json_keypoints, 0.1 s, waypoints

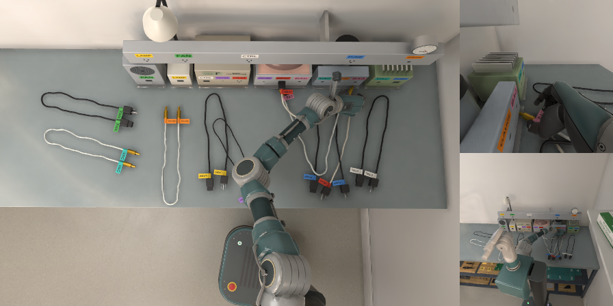R -149 -780 884, -17 -58 -79, -98 15 10, 21, tips 15 22 124, 15 72 126, 7 44 74, -9 40 65, -21 40 59. Base. Camera 224 -318 2125, 2 -13 -99, -98 -18 0
{"arm": {"points": [-128.5, -709.8, 979.1, -128.4, -782.9, 881.8, -168.8, -776.9, 885.9], "thumb": [14.6, 21.7, 123.9], "index": [15.3, 71.9, 125.7], "middle": [6.7, 43.5, 74.5], "ring": [-9.5, 40.2, 65.5], "little": [-21.4, 40.2, 58.7]}, "base": [0.0, 0.0, 0.000]}

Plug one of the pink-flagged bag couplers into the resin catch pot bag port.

{"arm": {"points": [-123.2, -708.0, 969.6, -126.0, -782.5, 873.5, -164.9, -775.4, 877.3], "thumb": [14.7, 22.2, 124.6], "index": [14.3, 70.9, 125.7], "middle": [6.7, 43.5, 74.6], "ring": [-9.5, 39.7, 65.1], "little": [-20.6, 39.4, 59.6]}}
